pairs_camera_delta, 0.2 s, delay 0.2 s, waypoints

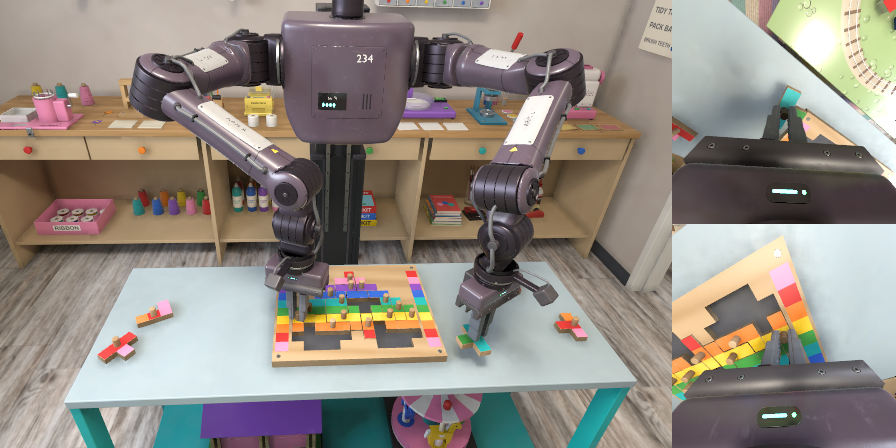R -75 176 877, -3 85 53, -96 -17 22, 10. L 257 193 800, -3 85 53, -81 29 -51, 10. Base. Camera 651, 3 -85 -53

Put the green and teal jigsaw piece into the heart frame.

R: position x=+1 y=-11 z=-7 rotation rx=-0.1 ry=-0.3 rz=-0.3 grip=+14 | L: position x=-47 y=-24 z=+22 rotation rx=+0.6 ry=-16.1 rz=-10.1 grip=-10 | base forward=+0 left=-1 turn_left=+0.0
